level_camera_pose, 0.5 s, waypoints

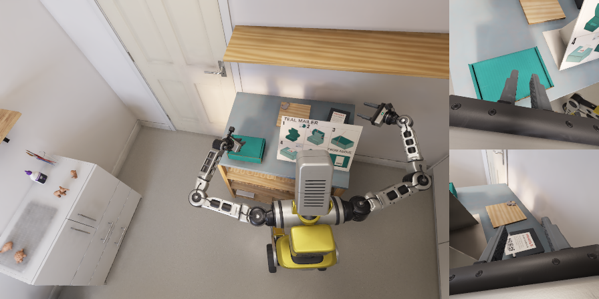R 544 1235 843, -67 31 68, 60 -31 73, 59. L -120 1301 746, 49 73 48, 71 -1 -71, 21. Base. Camera 1506, -15 87 47, 99 17 0
R636809461433531568560469573059 L470825436549573548571499429021 B500500500

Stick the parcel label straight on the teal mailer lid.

R639829462427518566537429560059 L462837454565571528540500408016
